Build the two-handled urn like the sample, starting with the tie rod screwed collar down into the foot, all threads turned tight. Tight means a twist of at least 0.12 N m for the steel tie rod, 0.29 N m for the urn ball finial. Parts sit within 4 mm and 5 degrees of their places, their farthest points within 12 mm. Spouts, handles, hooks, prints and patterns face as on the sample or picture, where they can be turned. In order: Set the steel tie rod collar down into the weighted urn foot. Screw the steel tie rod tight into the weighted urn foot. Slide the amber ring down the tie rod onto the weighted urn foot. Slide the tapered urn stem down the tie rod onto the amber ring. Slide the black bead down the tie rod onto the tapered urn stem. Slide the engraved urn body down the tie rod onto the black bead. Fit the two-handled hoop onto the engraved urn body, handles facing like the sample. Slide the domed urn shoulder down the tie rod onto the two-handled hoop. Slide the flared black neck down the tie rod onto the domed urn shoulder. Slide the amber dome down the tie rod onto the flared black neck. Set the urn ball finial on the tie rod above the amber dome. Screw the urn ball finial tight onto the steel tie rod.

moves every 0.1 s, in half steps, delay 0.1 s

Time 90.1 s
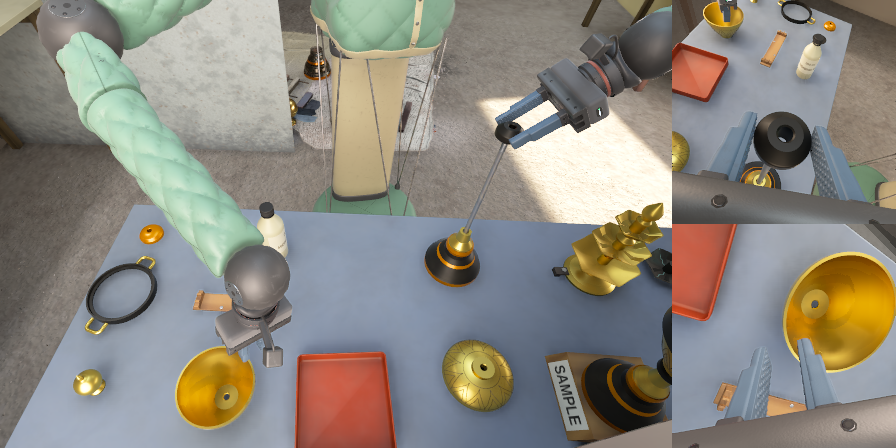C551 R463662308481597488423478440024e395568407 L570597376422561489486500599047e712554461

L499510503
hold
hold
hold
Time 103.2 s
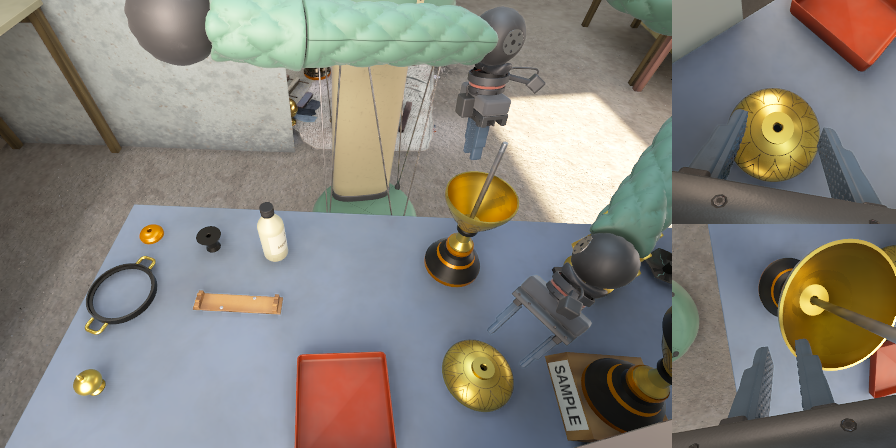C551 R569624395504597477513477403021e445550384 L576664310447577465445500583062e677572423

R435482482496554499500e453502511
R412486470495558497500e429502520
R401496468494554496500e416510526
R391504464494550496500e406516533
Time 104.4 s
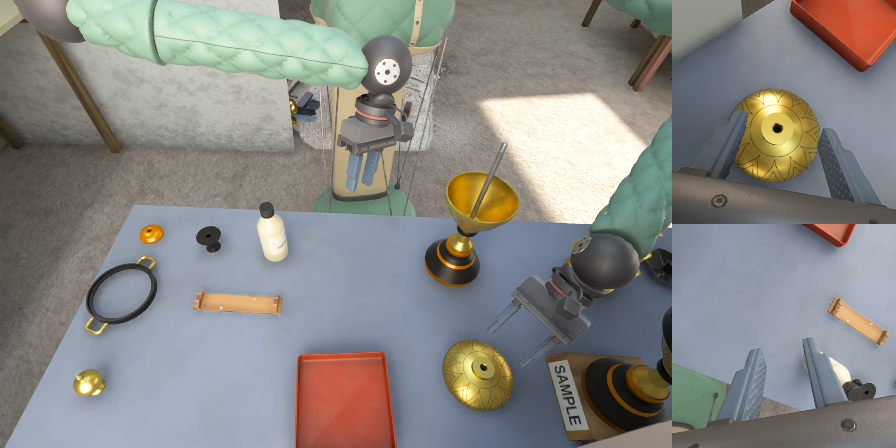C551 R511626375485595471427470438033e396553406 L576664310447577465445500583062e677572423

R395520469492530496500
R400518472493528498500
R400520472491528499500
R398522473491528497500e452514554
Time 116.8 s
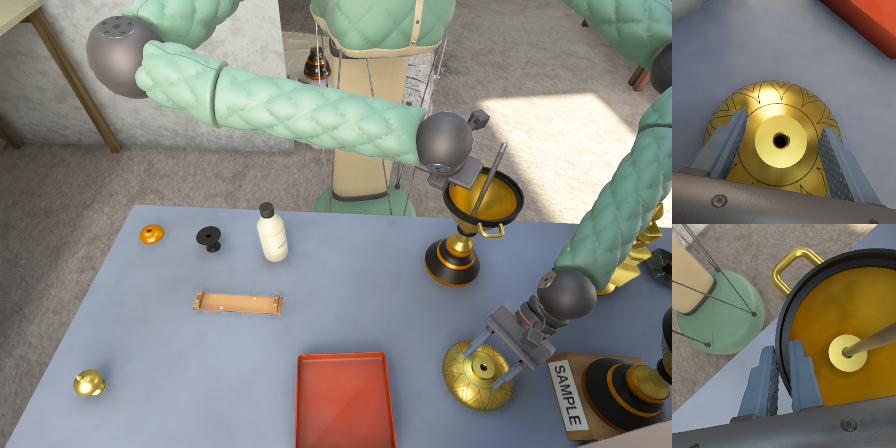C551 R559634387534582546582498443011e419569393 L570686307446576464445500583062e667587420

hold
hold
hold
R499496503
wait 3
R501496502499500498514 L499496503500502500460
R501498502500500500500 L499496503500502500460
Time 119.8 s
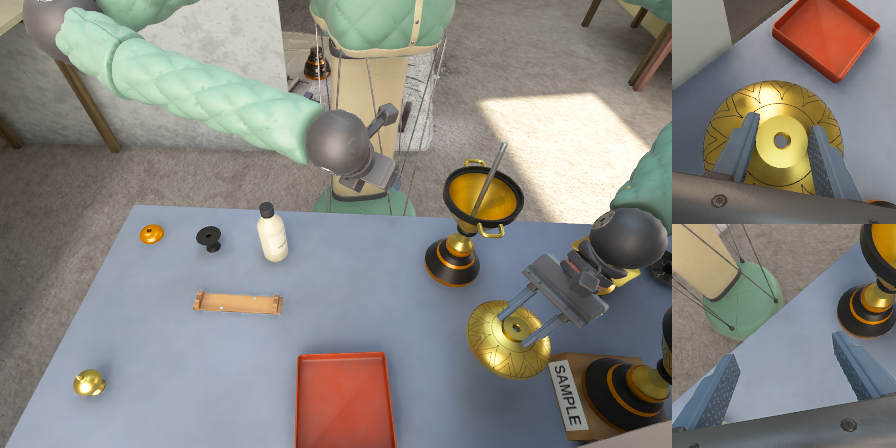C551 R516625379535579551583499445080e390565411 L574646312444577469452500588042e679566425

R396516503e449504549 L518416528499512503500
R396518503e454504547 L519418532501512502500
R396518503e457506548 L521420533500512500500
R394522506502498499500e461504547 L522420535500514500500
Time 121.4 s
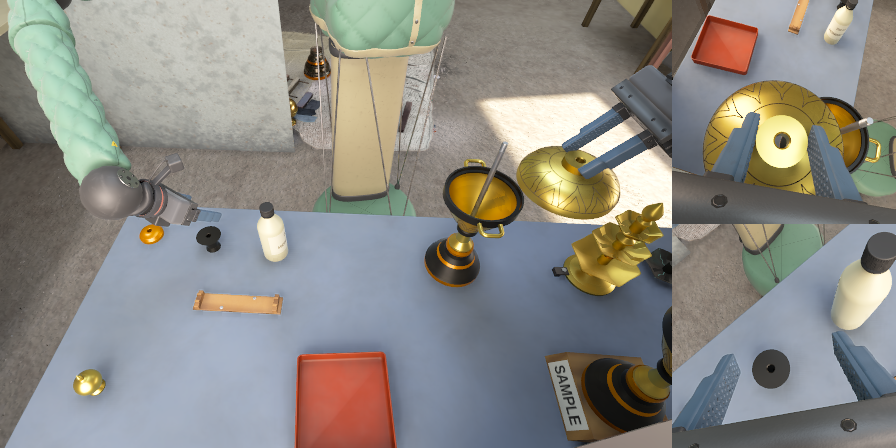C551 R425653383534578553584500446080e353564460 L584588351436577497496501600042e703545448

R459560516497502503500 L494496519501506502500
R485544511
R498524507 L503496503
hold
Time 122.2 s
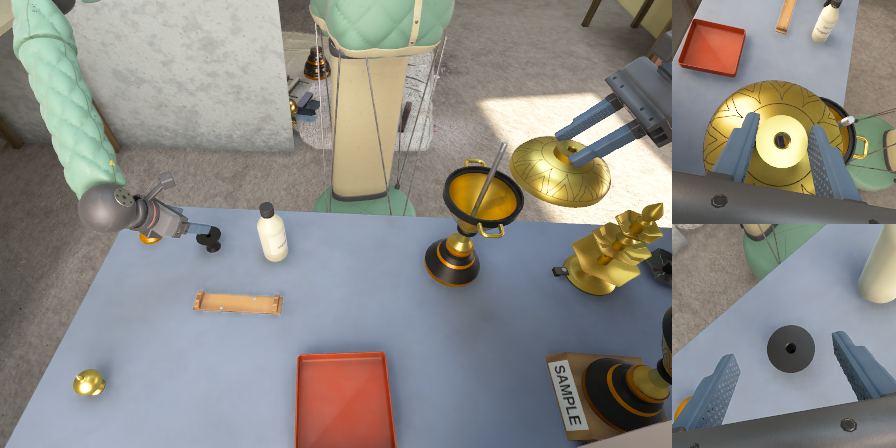C551 R417666385533579551583501445080e352567462 L583587354435576500500500600042e704545449

R503496501 L504498501
R504494501 L507498502
hold
hold
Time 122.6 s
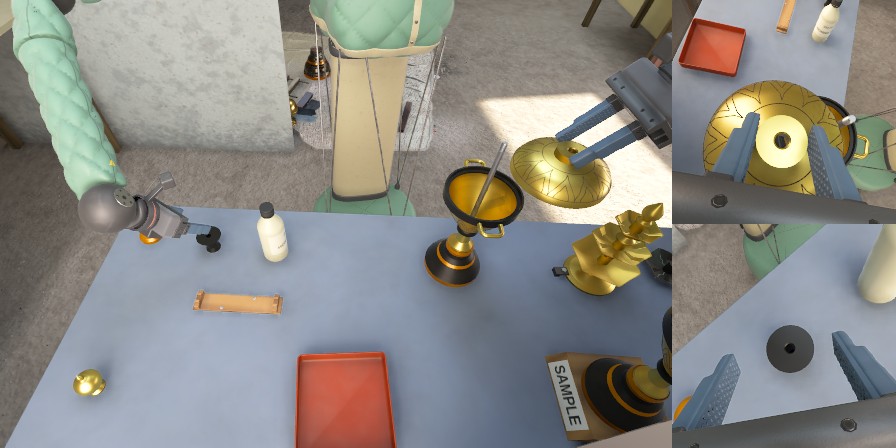C551 R417665385533579551583501445080e352567462 L583587354435576500500500600042e704546449

R501496504
hold
L494496515
L484498533
L473498553e500498500
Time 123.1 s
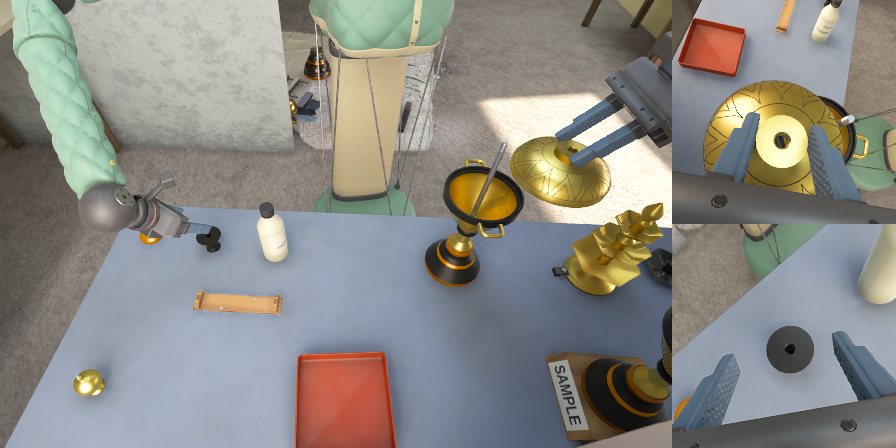C551 R417665385533579551583501445080e352567462 L583587354435576500499500600042e704546449

L463496567e501490502
L460494570
L463496567
L472500556
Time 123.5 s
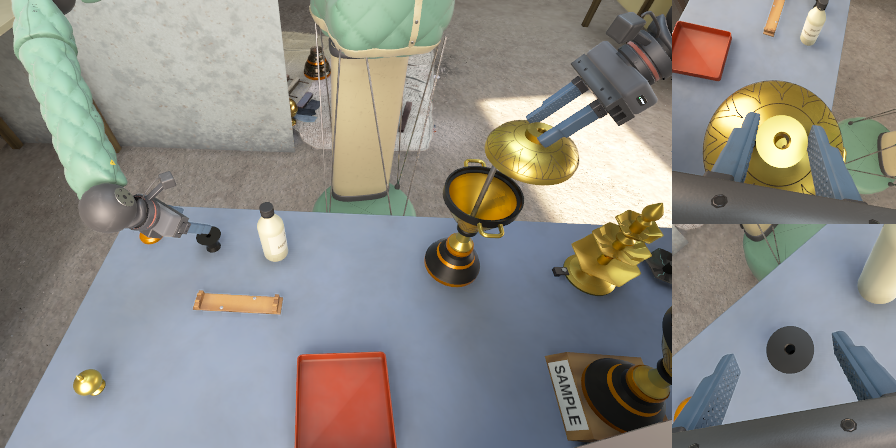C551 R417665385533579551583501445080e352567462 L575588368436576499499500600042e706544452

L484512535
L494522519
L499528509
L501530504
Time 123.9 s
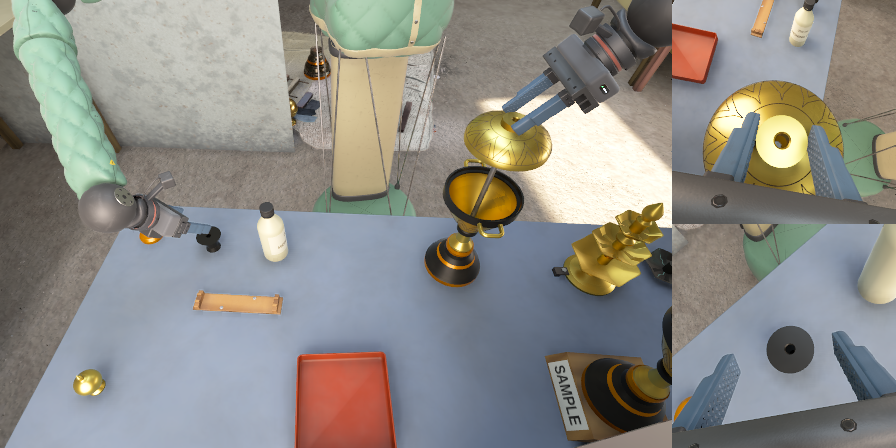C551 R417665385533579551583501445080e352567462 L570590376436576500500500600042e707545453

L501530504
L503524503
L503516503e489504487
L503508503e489500487
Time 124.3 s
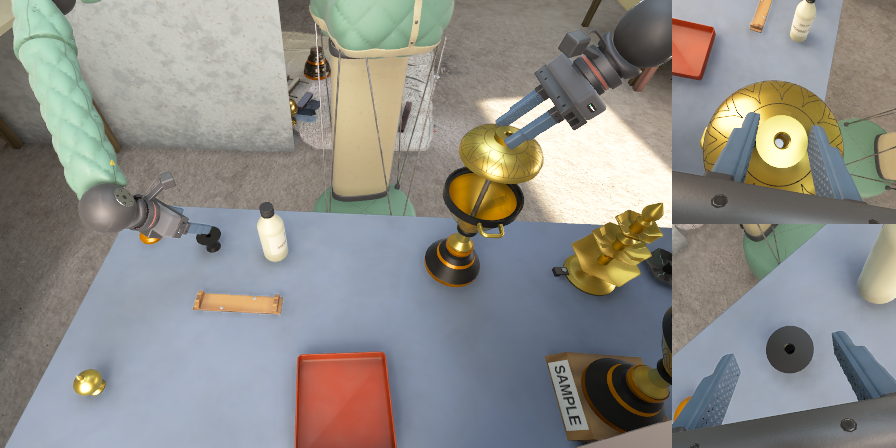C551 R417665385533579551583501445080e352567462 L570597376435576500500500600042e707548453

Le492502490
Re508502485 L503496501
Le492510488
hold
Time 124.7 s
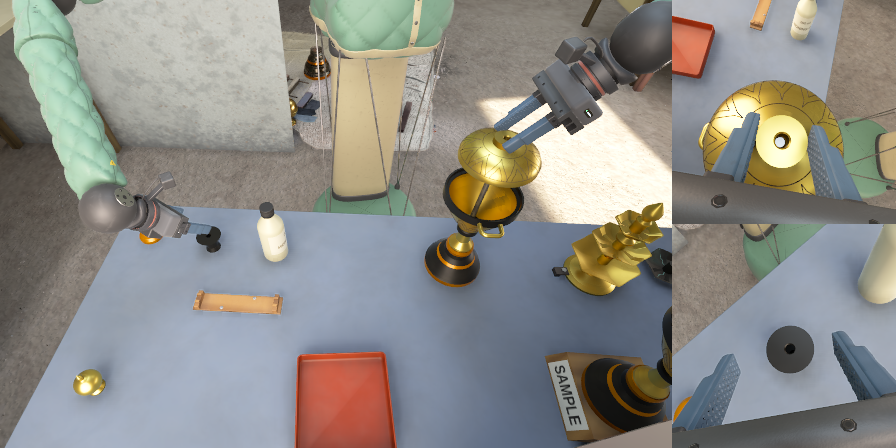C551 R417665385533579551583501445080e352567462 L570599376435576500500500600042e707547453

hold
L501496504500500500500
R502510506 L501508504
R506532511 L501530504
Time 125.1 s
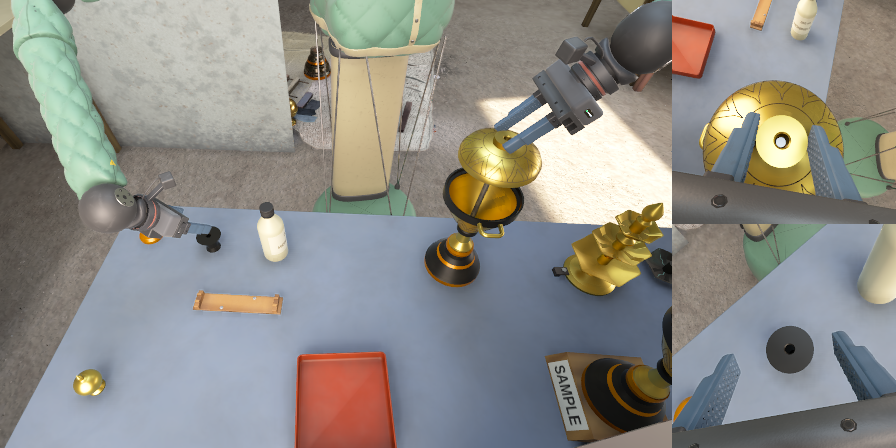C551 R417665385533579551583501445080e352567462 L570599376436576500500500600042e707548452

R509554516 L503552503
R513566519498500501500 L503570501e491532486
R513564519 L503574503
R509550516 L503560503
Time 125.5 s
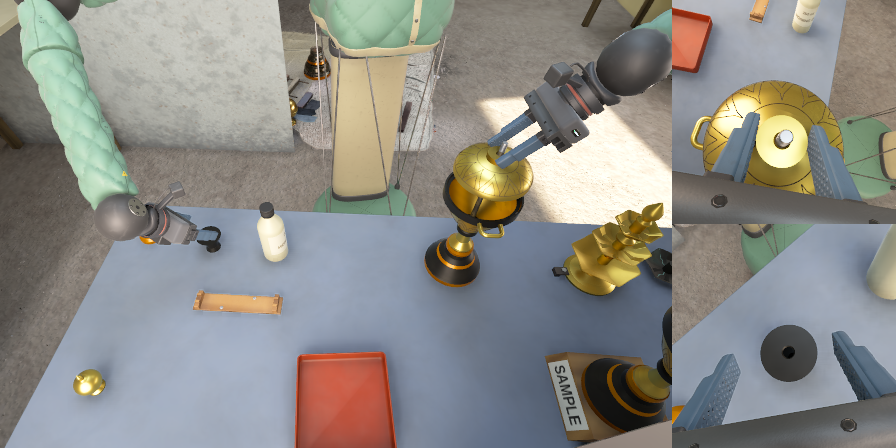C551 R419677388533579551583500445080e353570460 L570610376436577500500500600042e706552452

R506534513 L503540503
R505524509e513512477 L501526504
R504514507 L501512504
hold
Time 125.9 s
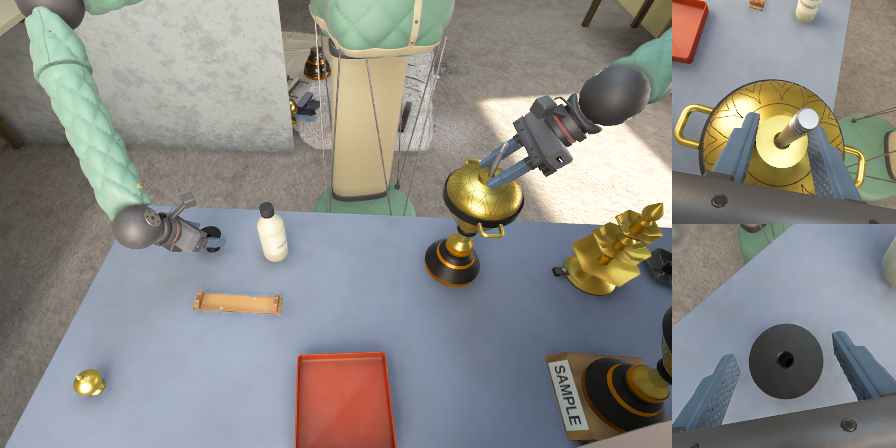C551 R420686390533579551583500445080e354573458 L570621376436576500500500600042e706557451

L503498503
hold
hold
R503496501500498500460 L501498504499500498517
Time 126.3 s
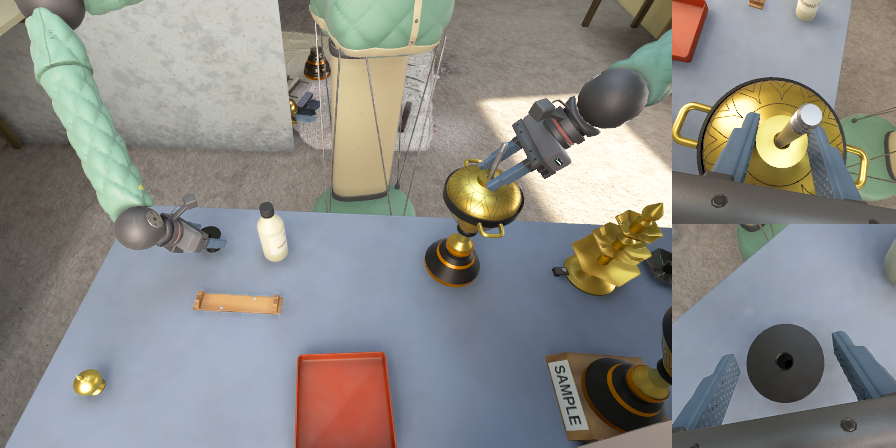C551 R420687390533579551583500445080e355573458 L570622376436576500500500600042e706558451

R503496501500498500460
R501498502500500500460
R501498502500500500460 L503496501
R501496504500500500490
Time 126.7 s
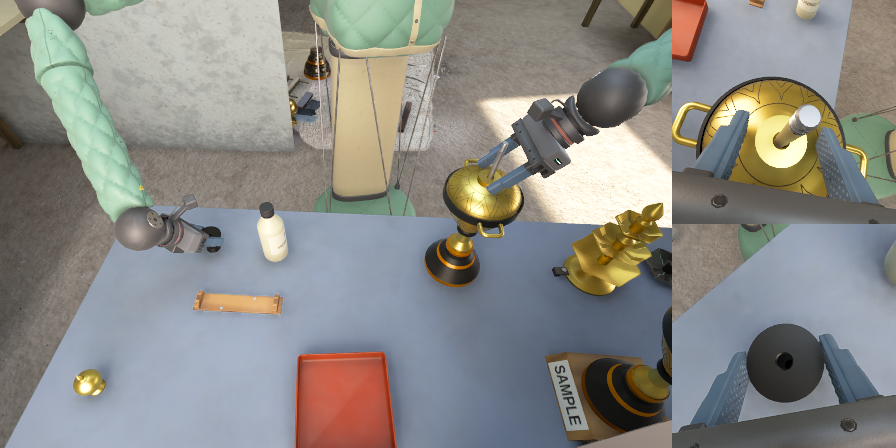C551 R420687390533579551584500445060e355573458 L570622376436577500500500600059e706557451

R501496504500500500490
R501498502498500501490 L501498504500500500503
hold
hold
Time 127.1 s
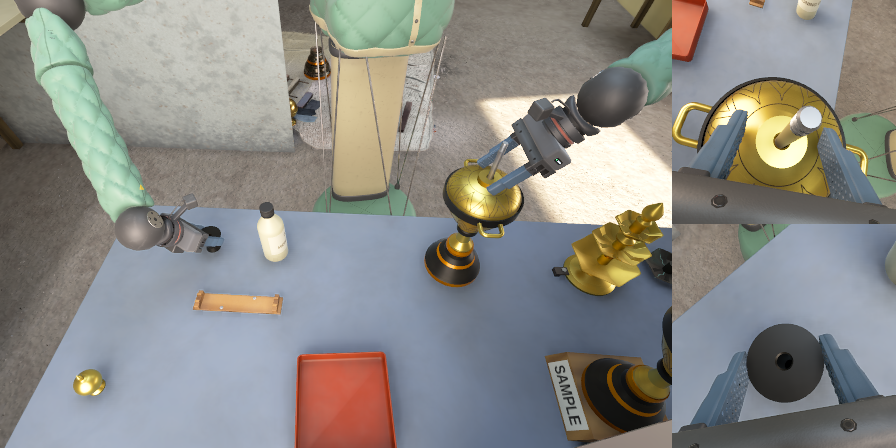C551 R420687390533579551584500446060e355573458 L570622376436577500500500600062e705557451

hold
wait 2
R503476501 L527488504
R503454503 L554476503
R509426503 L578466506499496504500e533496550
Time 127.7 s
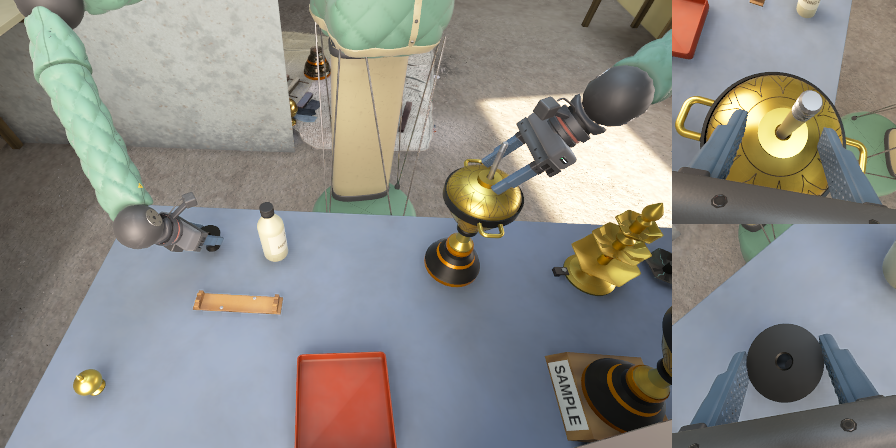C551 R420684390533580551584500445060e354573458 L574620376436577500499500600062e707557452

R514404504500502500500 L591466508498492507511e540498565
R524394503 L597484514496486512500e547516584
R530394503502502499500 L594510524496482518500e545526592
R540398499502504499500 L582540532496480520500
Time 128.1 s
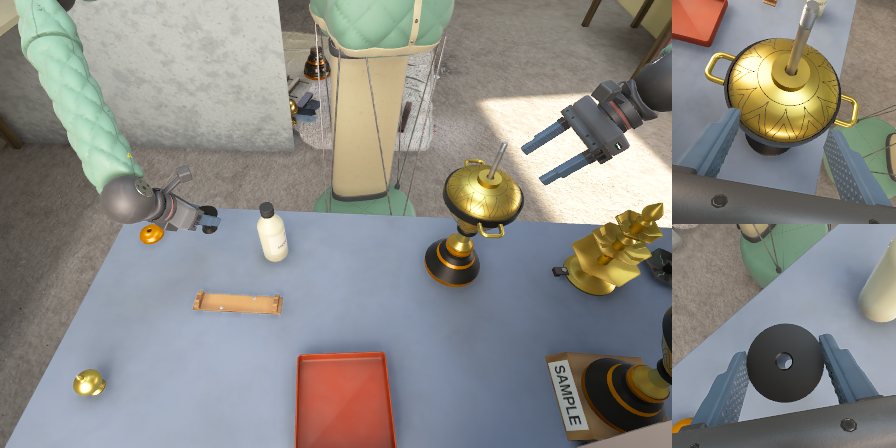C551 R424664391533580550583500445060e351567464 L593616378431572493492502600073e717557469

R548402499502508499500 L569562536496482518500
R556408498501510497500 L554574537495484516500
R563412500499510498500e505482484 L545580535495486516500
R570418500500510500500 L537584534495488516500
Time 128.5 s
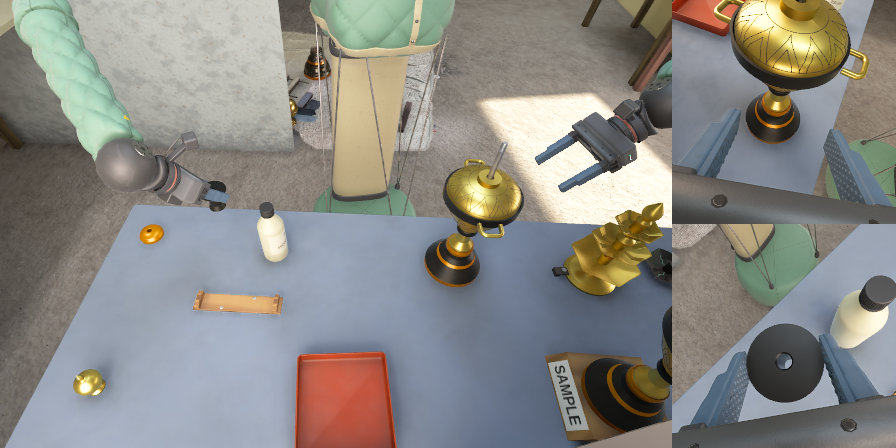C551 R433646390536579549580500440060e350563466 L606628385424563482479503598073e725564490

R576422500500510500500 L532590534497488516500
R582428500502510499500 L525594530497488516500e501542527
R584432499500510500500 L515594525495488516500e494550515
R586438499499510498500 L499592517494488519500e489556499
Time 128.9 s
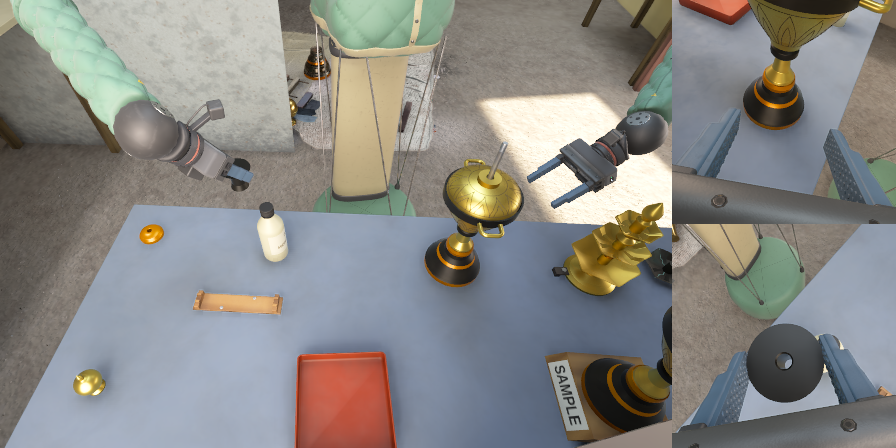C551 R452628390540580546575500434060e351560462 L613650392419551472469502595073e727573501

R589442500499510498500 L484594509494488521500e484562482
R592444499500510500500 L462580494494488521500e475576470
R594444498500510500500 L445564480496490518500e467596471
R596450498501510497500 L444540478496492514500e467590477
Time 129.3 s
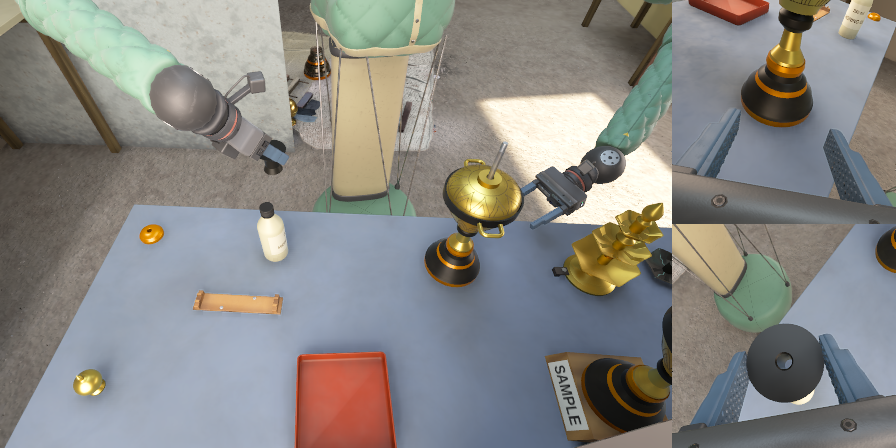C551 R472616389543580542570500428060e355558453 L607670392415537463461500592073e724586500

R597452500501510497500 L454516483497494509500
R597454500500510500500 L472500492497498505500
R599456501498510501500
R601460498499510498500
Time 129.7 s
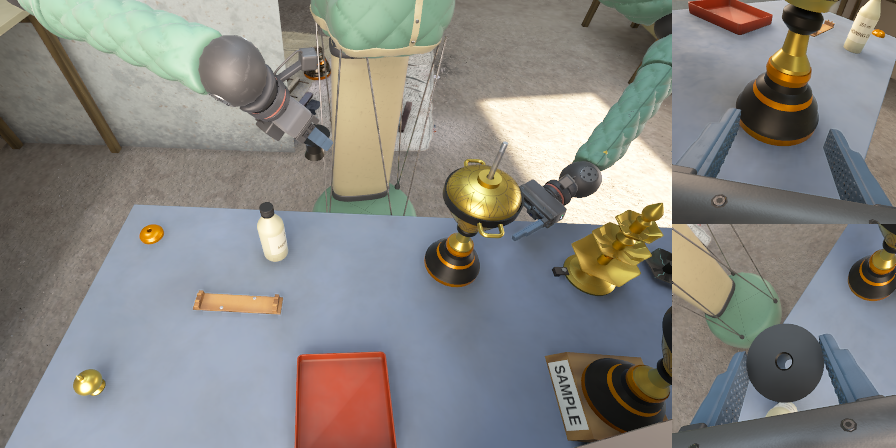C551 R493606388546580539564501423060e363557441 L599674388414531460458499591073e719600498

R602460496499512498500e558488426 L501498502
R602462496500512500500
R602464496500512500500
R599466494499512498500
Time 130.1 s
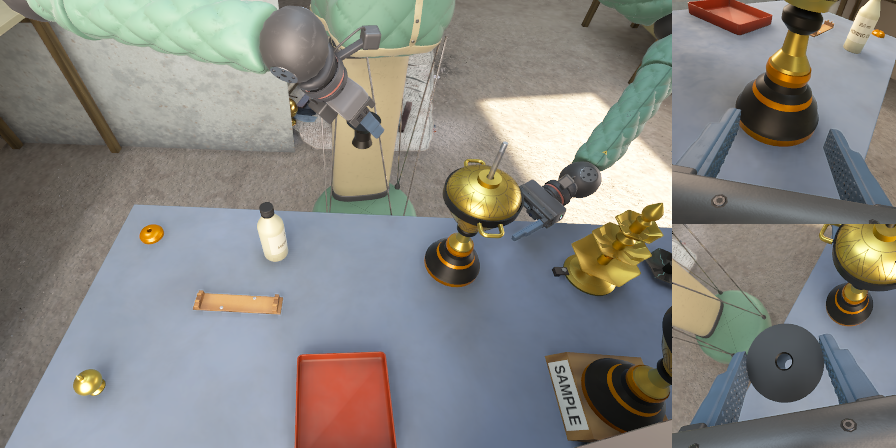C551 R516598387549580535558501418060e374554426 L599674388414531460458500591073e719600498

R601466494499512498500e572488430
R599470493500512500500e575482433 Le495502491
R601472492500514500500e580482436
R599478488497516499500e579486440
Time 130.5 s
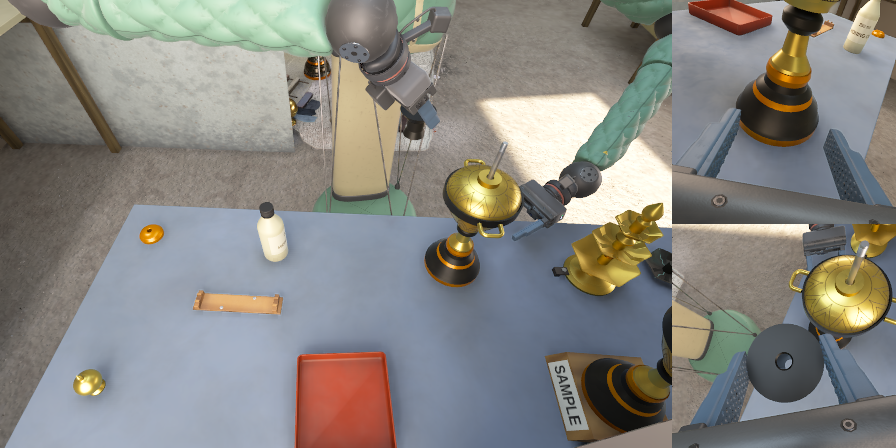C551 R536592385552579531551501414060e389551412 L599674388414531460458500591073e719599498

R592478486497516499500e575484448
R571482487499514498500e562486458
R551492489499512498500e549498471
R523492492
